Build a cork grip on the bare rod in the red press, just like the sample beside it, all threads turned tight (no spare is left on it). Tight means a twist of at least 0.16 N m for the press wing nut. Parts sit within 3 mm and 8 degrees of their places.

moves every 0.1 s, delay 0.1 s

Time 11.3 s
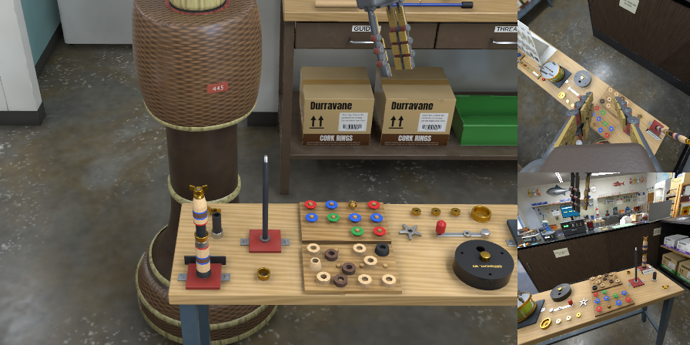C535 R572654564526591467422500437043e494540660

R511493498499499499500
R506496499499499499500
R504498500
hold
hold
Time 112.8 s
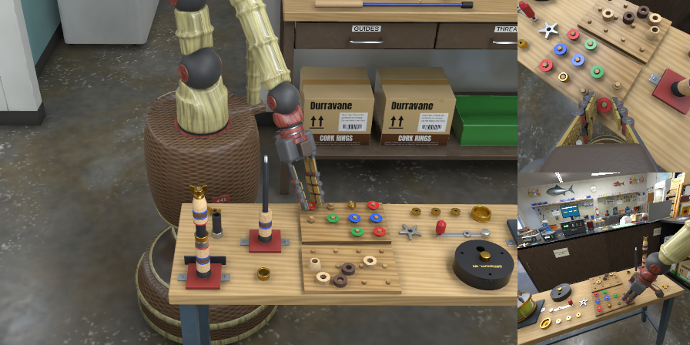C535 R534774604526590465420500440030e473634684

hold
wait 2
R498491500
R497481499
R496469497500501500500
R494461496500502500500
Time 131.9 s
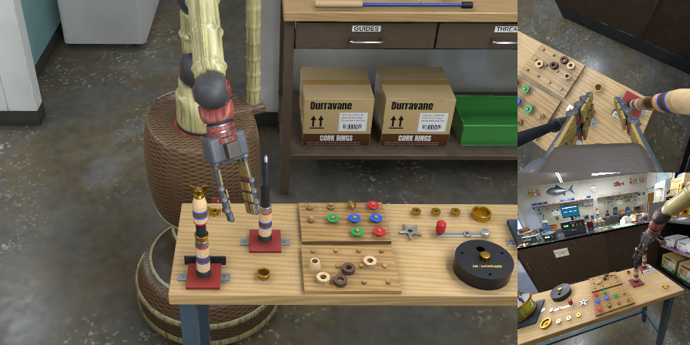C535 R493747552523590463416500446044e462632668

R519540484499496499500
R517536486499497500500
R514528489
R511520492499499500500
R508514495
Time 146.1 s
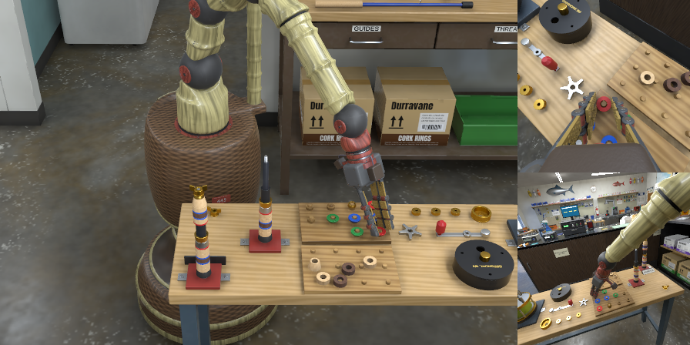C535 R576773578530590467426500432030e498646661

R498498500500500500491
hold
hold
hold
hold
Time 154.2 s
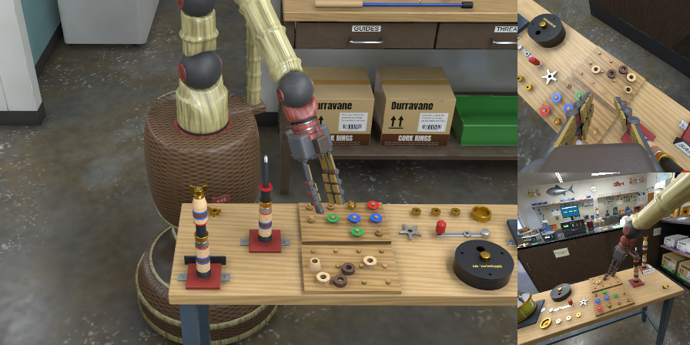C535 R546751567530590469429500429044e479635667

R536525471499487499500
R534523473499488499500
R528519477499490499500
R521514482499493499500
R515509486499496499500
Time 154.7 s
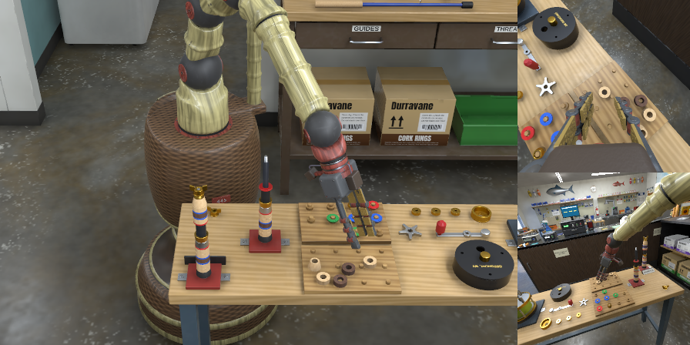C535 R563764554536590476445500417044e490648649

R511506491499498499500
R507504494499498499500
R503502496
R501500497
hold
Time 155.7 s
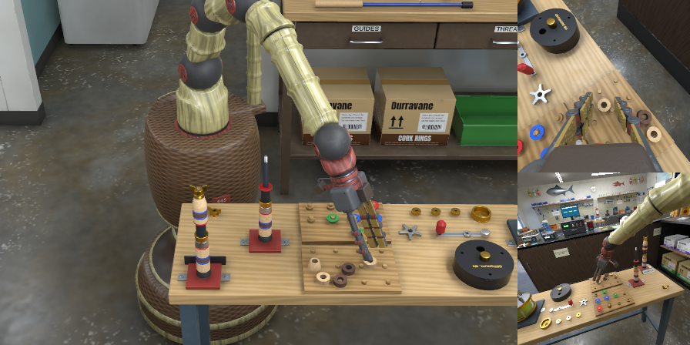C535 R567767551537590476447499415044e493652646

R498512501
R498511501
R498508501
R499503501
R499500501
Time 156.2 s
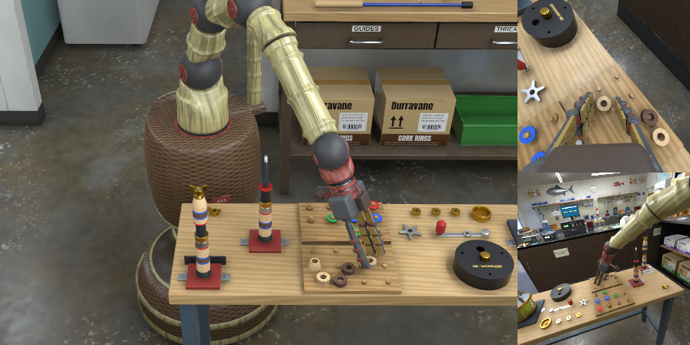C535 R567773551537590476447499415044e494655644

R499499501
hold
hold
R499498501500500500479
hold
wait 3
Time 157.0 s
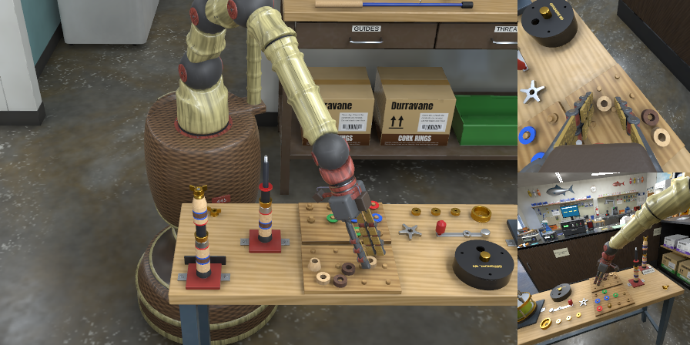C535 R567773551537590476447499415043e494655644

hold
hold
hold
hold
R499499500500500500491
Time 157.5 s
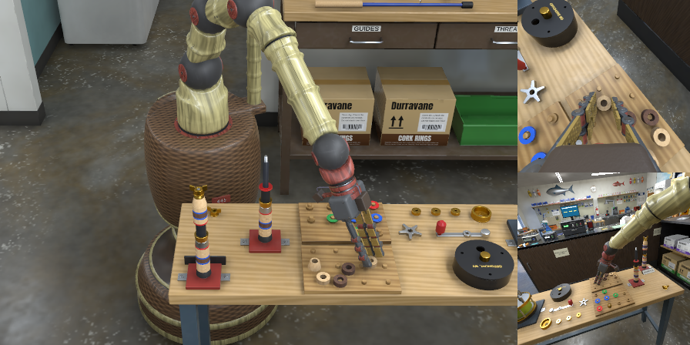C535 R567773551537590476447499415030e494655644

hold
hold
hold
hold
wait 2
R497489501
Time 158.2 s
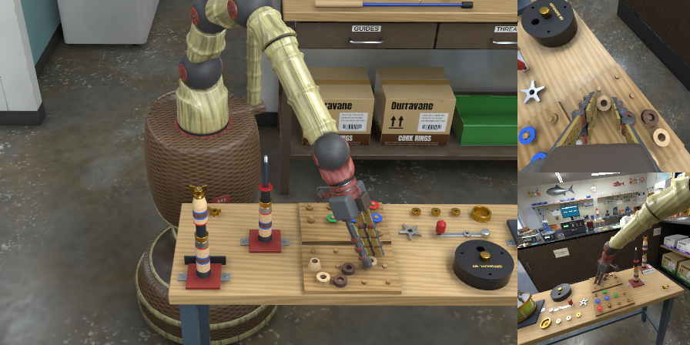C535 R567773551537590476447499415030e494655644

R495479502
R490466504500502499500
R485459506500504500500
R480454508500507500500
R476453510501509500500
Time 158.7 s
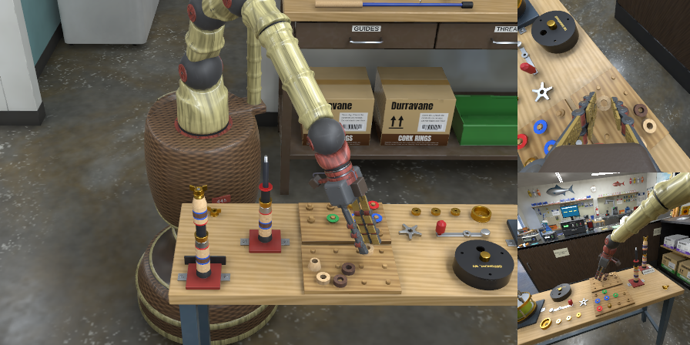C535 R562759553536589474443499418030e488645652

R473452510501510500500
R471451510501511500500
R470453511501512500500
R470454511500513501500
R469454511500513501500
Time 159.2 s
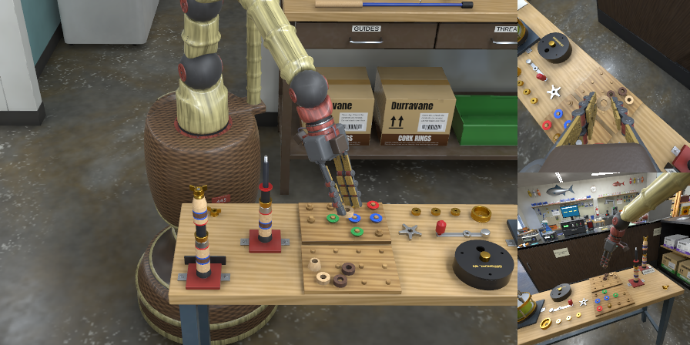C535 R547734558531589468428500431030e477633668

R468455512501513501500
R466456512501513500500
R464459513501513500500
R460462514500512500500
R458467515500511501500
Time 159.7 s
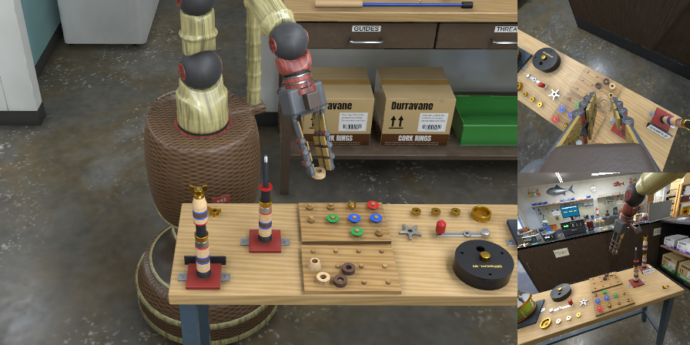C535 R530712564523589462414501450030e466625684

R456477516501510501500
R458488515501509500500
R465498512500506500500
R474504509500504501500
R482507507501503501500
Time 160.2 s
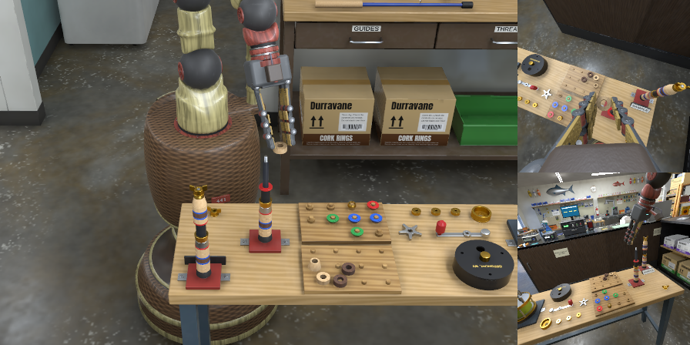C535 R509704571517589458407501463030e459623696

R487506505
R492504503
R495502502
hold
R498498501
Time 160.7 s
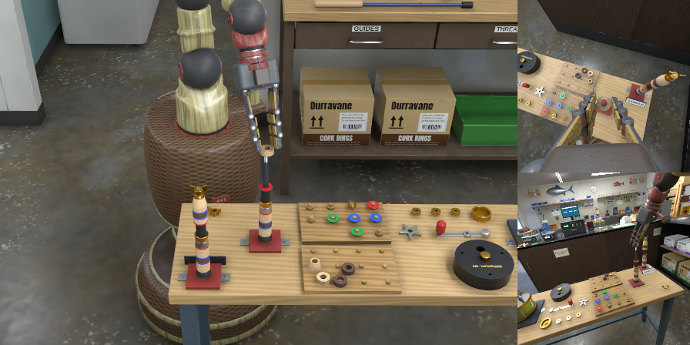C535 R505707573516590459406500465030e459623698

hold
hold
R498504502
R498510503
R498513502
R499512501
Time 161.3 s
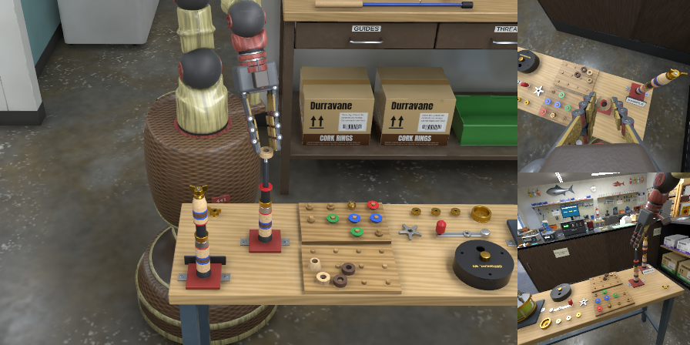C535 R504710573516590459406500465030e459623698

R499511501
R499510501
R498510501
R498514501
R499519501
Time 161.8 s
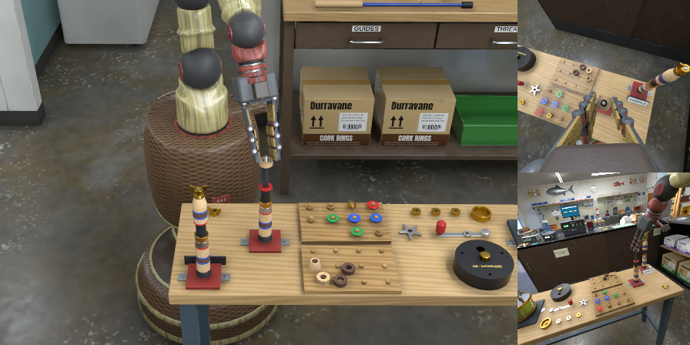C535 R504717574516590459406500465030e459624696

R499523501
R499523500
R499520500
R499515501
R499510501
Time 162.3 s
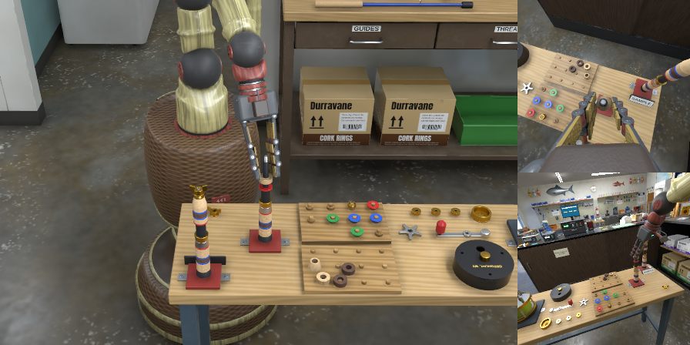C535 R504729573516590459406500465030e461625692

hold
R499500501
hold
hold
R499498501500500500513
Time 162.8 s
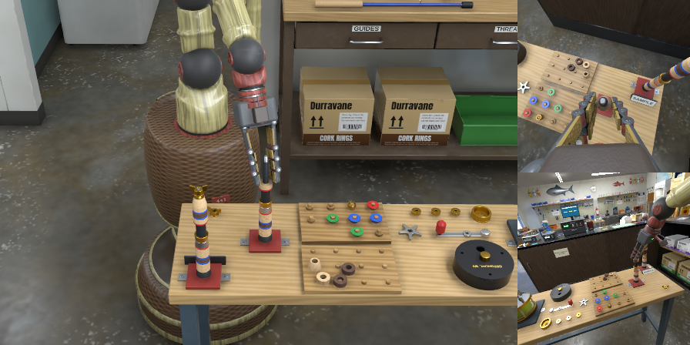C535 R504732573516590459406500465030e461625692

hold
hold
hold
hold
hold
R498499502
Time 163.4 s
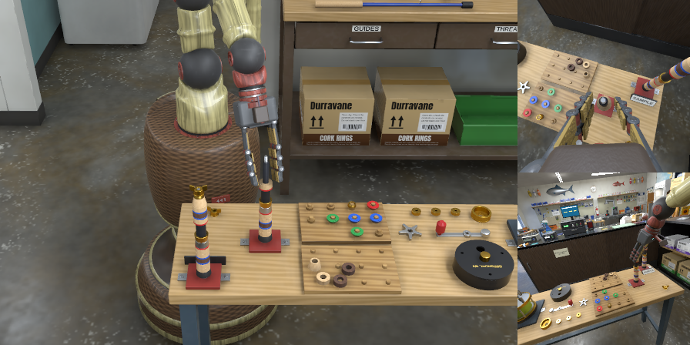C535 R504731574516590459406500465043e461625692

R496498509
R494498518
R494498528
R497501533
R505506528500498500500
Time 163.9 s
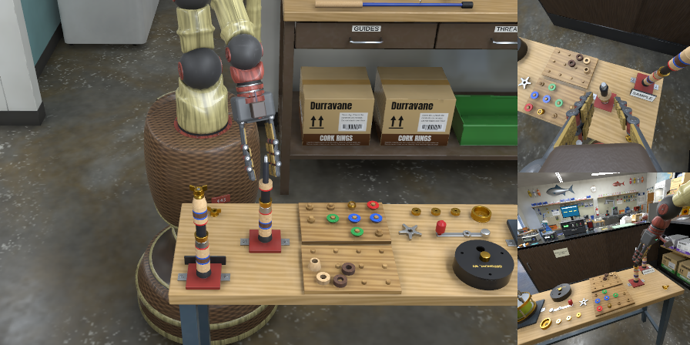C535 R502731582516590458406500465043e457625702

R515511518500497500500
R527516508501496500500
R536520503501494500500
R542524501500492500500
R545525502500491499500
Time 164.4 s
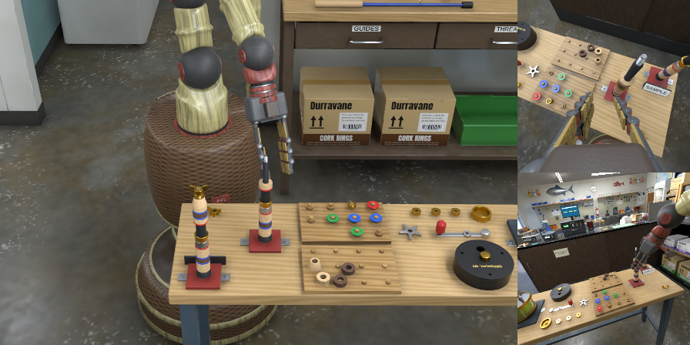C535 R516740589518590460409499458043e461626696

R546525502500490499500
R546525502500490499500
R546526502500490499500
R546525501500490499500
R543524502500491499500
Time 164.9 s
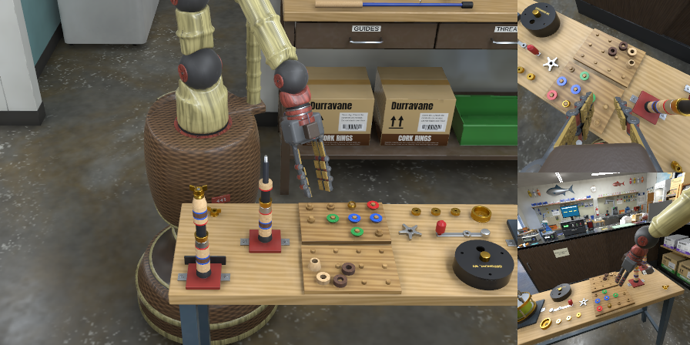C535 R541755590524590464418499443043e475631682

R539522502500493499500
R531516502499495499500
R523511501499496499500
R516507500
R511505500500498499500
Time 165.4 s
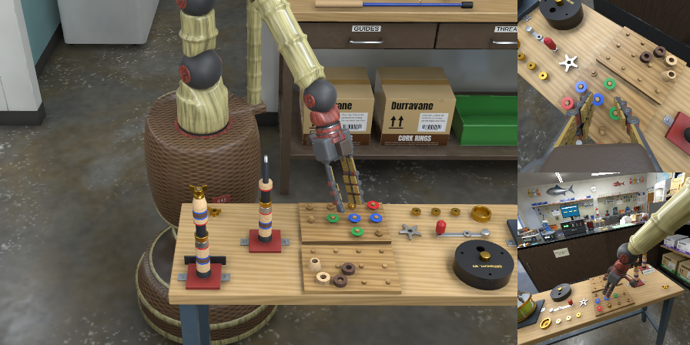C535 R559765591528590466424499434043e485637674

R507502500
R503501501
hold
R499498501
hold
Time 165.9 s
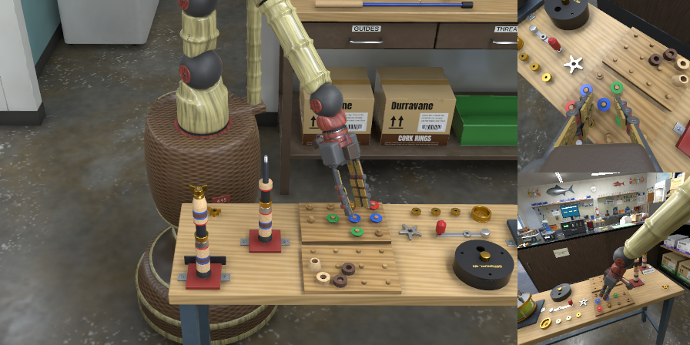C535 R562767591529590467425499433043e486637673

hold
R499504500
R499509500
R499512500
R499511500
R498508501
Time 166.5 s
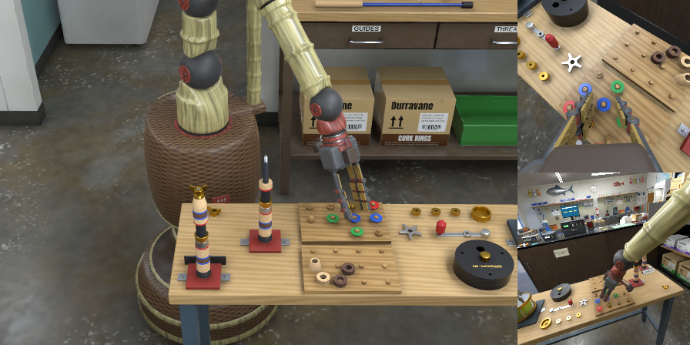C535 R562771591529590467425499433043e488639671

R498503501
hold
hold
R499498500500500499480
hold
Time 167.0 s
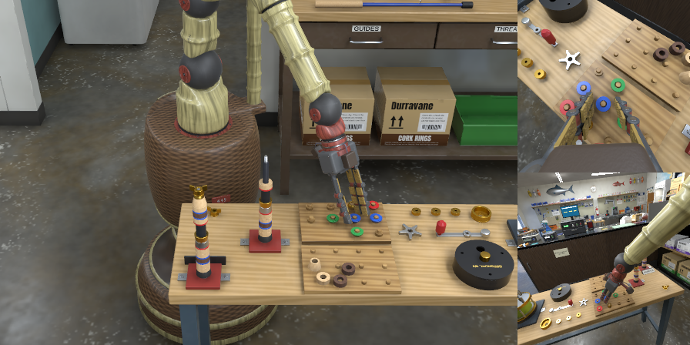C535 R562773591529590467425499433043e489640671

R499499500500500500500
hold
R499498501
hold
hold
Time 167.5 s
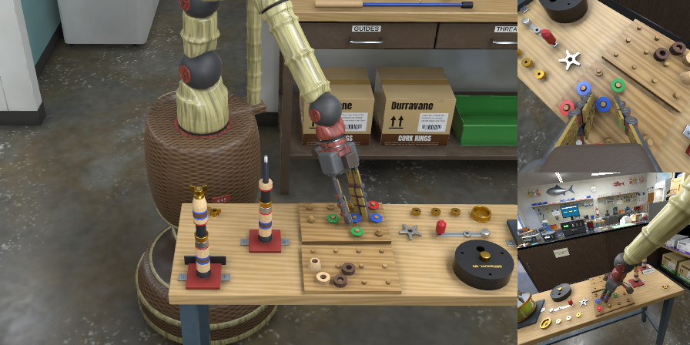C535 R562774591529590467425500433032e489640671

hold
hold
R499498501500500500491
hold
R499498500
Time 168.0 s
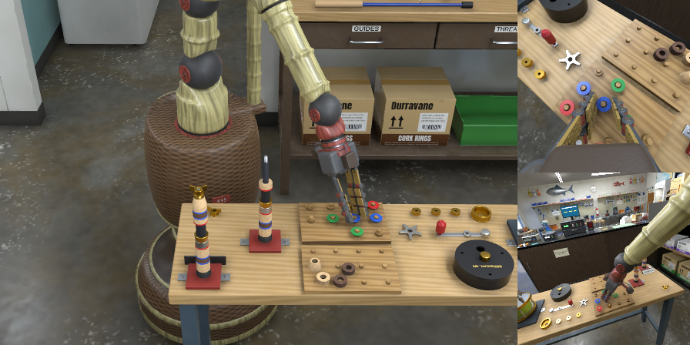C535 R562774591529590467425500433030e489640671

hold
hold
hold
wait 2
R498489501
R495478500
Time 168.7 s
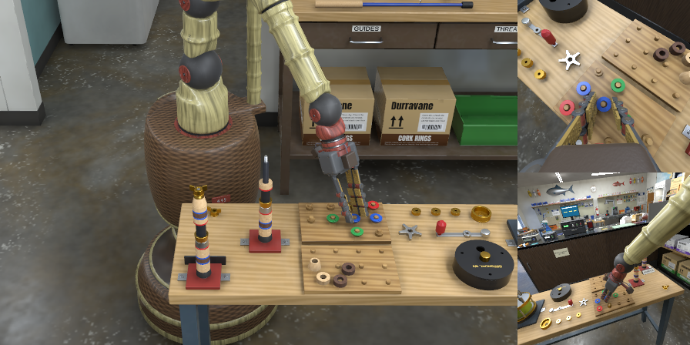C535 R562773591529590467425500433030e488639671

R489466498500501500500
R484460496500503500500
R478455494500505500500
R474452493501506500500
R470452492501507500500
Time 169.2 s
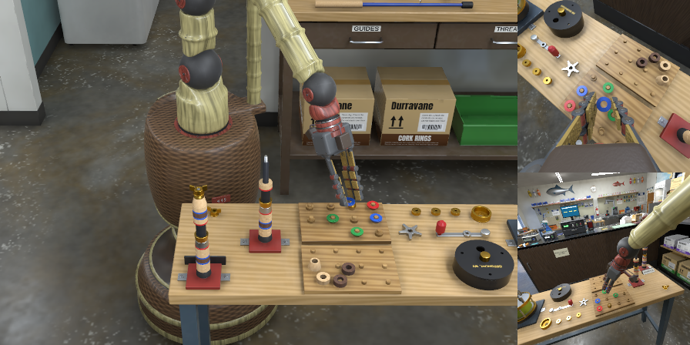C535 R554754589528589465422500437030e477631680

R469453491500508501500
R468454491500508501500
R467454491500509501500
R465454490500509500500
R463456489500508500500
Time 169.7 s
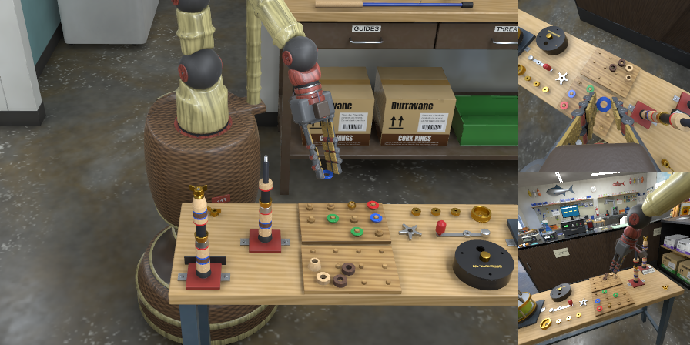C535 R537729584523590462414500449030e466625691

R461459489500508501500
R460462489500508501500
R459468488500507501500
R460475488500506500500
R465484490500505500500
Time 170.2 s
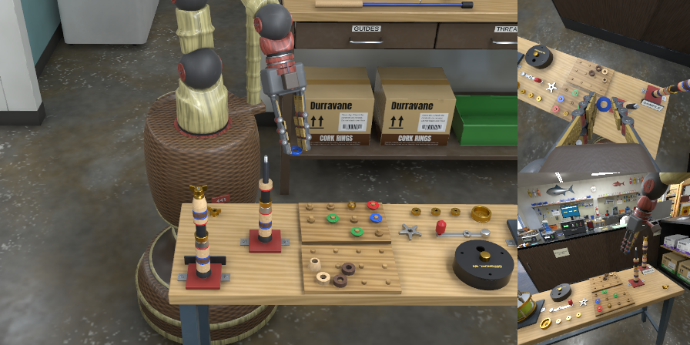C535 R517710577518590460408501461030e460623697

R472491492
R480496495499502501500
R486499497
R490499498
R493499499
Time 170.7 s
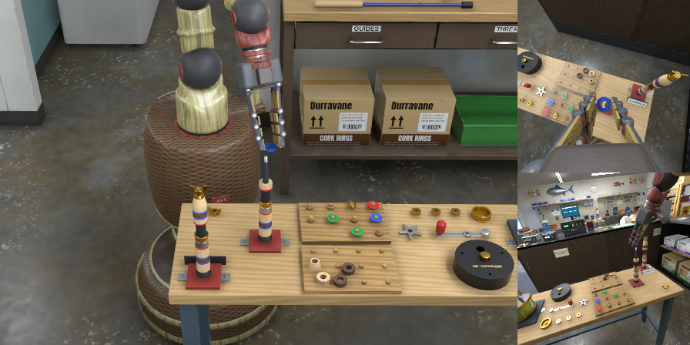C535 R506707573516590458406500465030e459623698

R496499499
hold
hold
hold
R499504501
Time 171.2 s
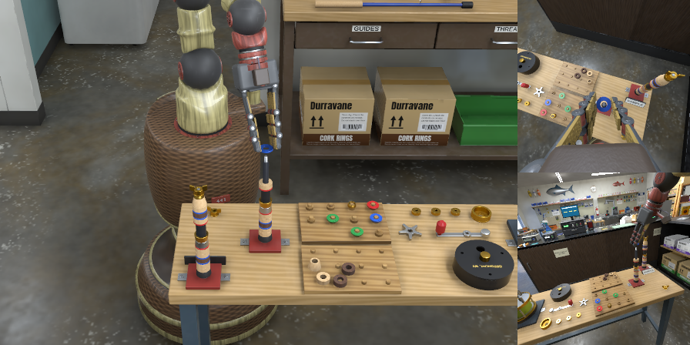C535 R505707573516590458406500465030e459623698

R498510501
R498515501
R499516501
R499514501
R499510501
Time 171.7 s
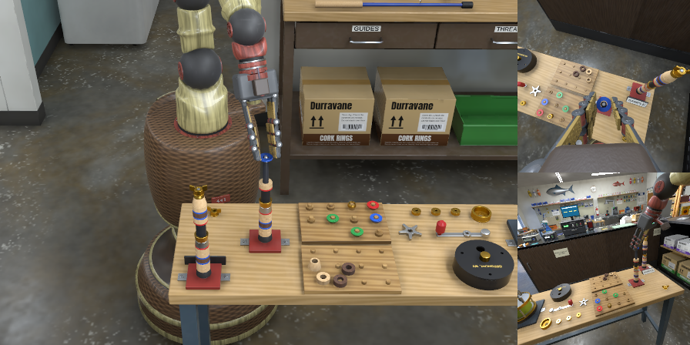C535 R504715573516590458406500465030e459623696

R499508501
R499510501
R499514500
R498519501
R498520501
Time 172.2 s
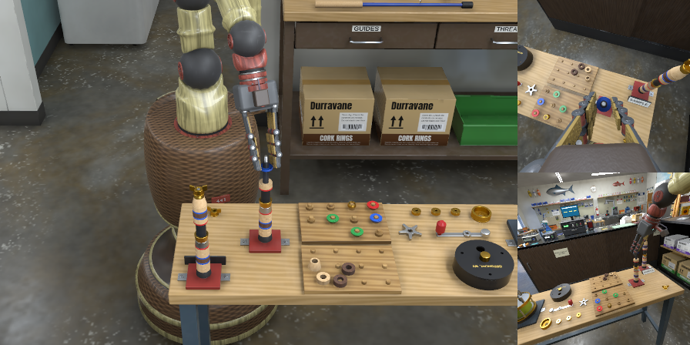C535 R504723573515590458406500465030e460624694

R499519501
R499514500
R499510500
R499504501
hold
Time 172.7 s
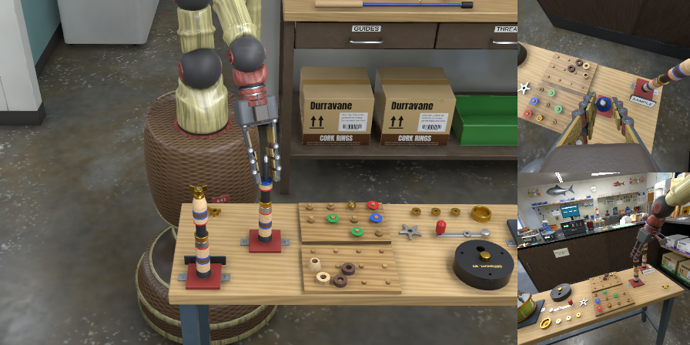C535 R505731573516590458406500465030e461625692

hold
hold
R499499500500500500513
hold
hold
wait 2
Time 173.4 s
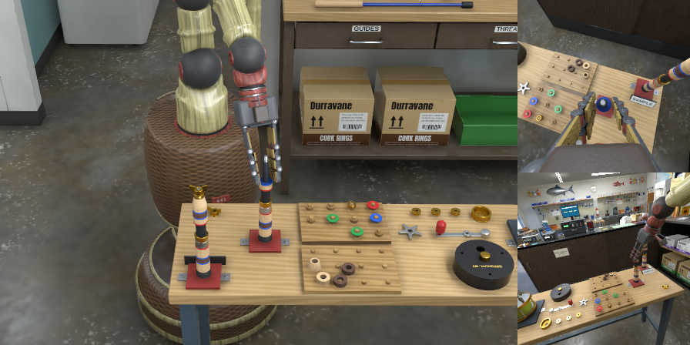C535 R505731573515590458406500465040e461625692

hold
R498497506
R496497514
R500496522
R508496526
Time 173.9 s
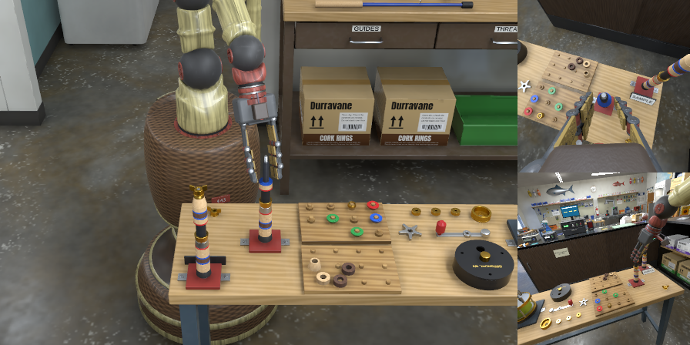C535 R504730578516589458406500465043e459625696

R522496522500496500500
R535498516501490500500
R544499509501486500500
R548499502501483500500
R547498498500481500500
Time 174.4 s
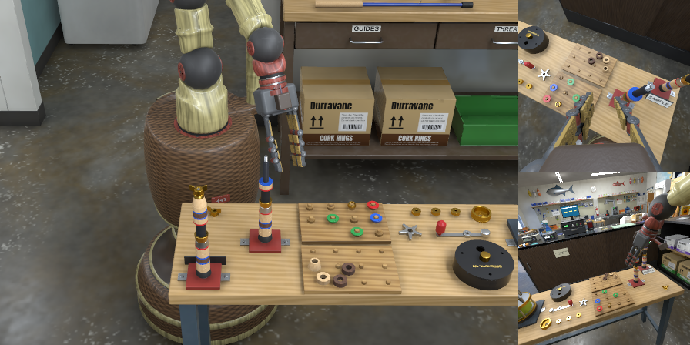C535 R523730586522590462414499448043e462625696

R544499496500480499500
R540502493500480499500
R536506488500481499500
R532511484500481499500
R527515481500481499500
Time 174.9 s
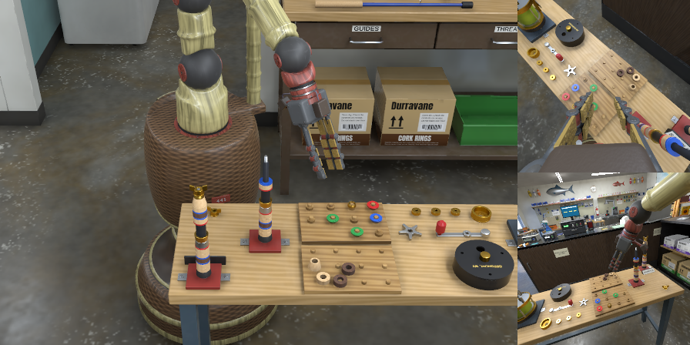C535 R545733581534590473438499422043e471628682

R521518477500481499500
R516520475500481499500
R512523473499481499500
R508524472499481499500
R504526471499481499500
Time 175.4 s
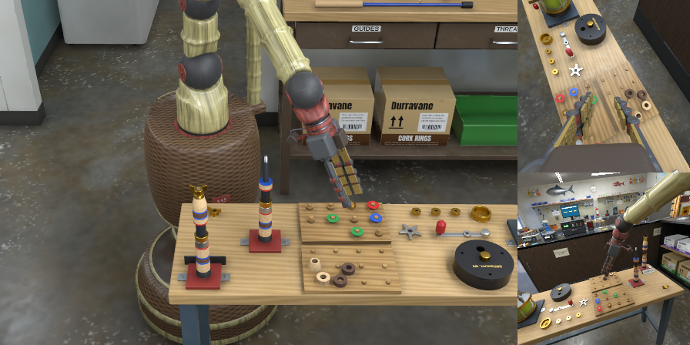C535 R555745567541590487469500405043e480638661

R501527470499481499500
R499528470500482500500
R497528470499484500500
R495525474499487499500
R495519479499490499500
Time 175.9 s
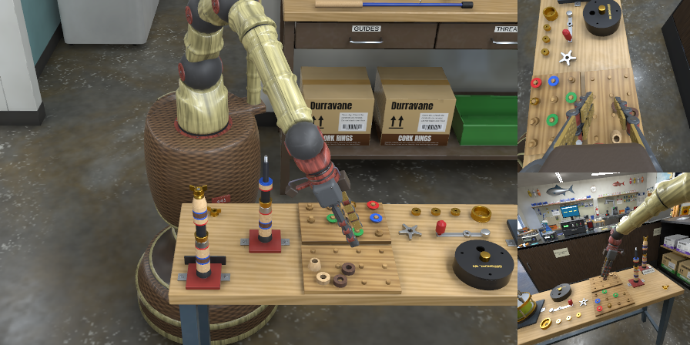C535 R555761551544590501501500400043e485654639

R496512485499493500500
R496509490499496500500
R497505493499498500500
R498503495500498500500
R499500497
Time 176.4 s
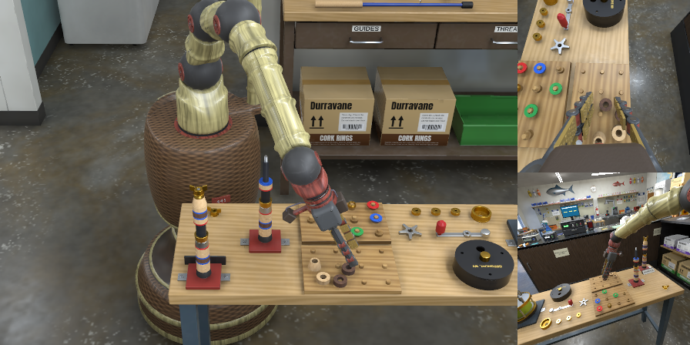C535 R554766545543590504510500400043e486661632

R498500500
hold
hold
hold
R499504501
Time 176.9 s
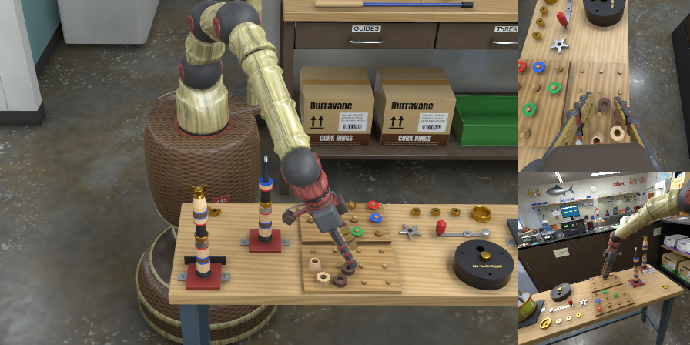C535 R553766545543590504510500400043e486661631

R499509501
R499513501
R499511501
R499508501
R499503501
